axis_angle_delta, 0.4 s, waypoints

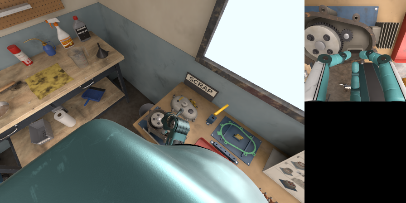R 318 159 132, 0 0 -100, -49 -87 0, 23, tips 0 -20 152, 17 10 152, -17 10 152. Base. Camera 77 49 864, 36 37 -86, 72 -69 0

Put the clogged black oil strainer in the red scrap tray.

position: -0.1 -0.1 -3.7; rotation: 0.09 -0.20 -0.98 0.5; gripper: 2.3; thumb: 0.0 0.0 0.0; index: 0.0 0.0 0.0; middle: 0.0 0.0 0.0
